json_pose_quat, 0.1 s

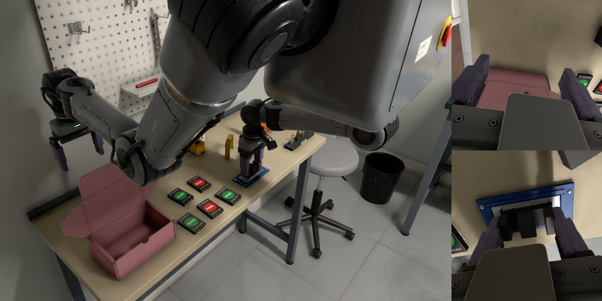R 376 -253 39, 0 0 -100, 0 -100 0, 64. L 608 206 209, 0 0 -100, 0 -100 0, 94. Base. Camera -186 516 732, 55 -62 -55, -75 -66 0
{"right": {"position": [0.376, -0.253, 0.039], "rotation": [0.001, 1.000, 0.000, -0.001], "gripper": 0.064}, "left": {"position": [0.608, 0.206, 0.209], "rotation": [0.000, -1.000, 0.000, 0.000], "gripper": 0.094}, "base": [0.000, 0.000, 0.000]}

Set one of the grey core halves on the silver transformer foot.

{"right": {"position": [0.376, -0.253, 0.035], "gripper": 0.054}}
